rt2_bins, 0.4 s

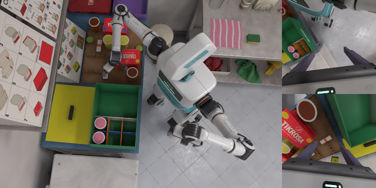R 328 -373 190, 13 -20 -97, 96 25 8, 100. L 298 273 494, 0 0 -100, -50 87 0, 128. Base. Camera 594 260 1836, -19 -22 -96, -80 60 3

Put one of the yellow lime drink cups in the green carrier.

0 77 72 127 143 134 101 55 128 128 128 128 128 128 0 128 128 128
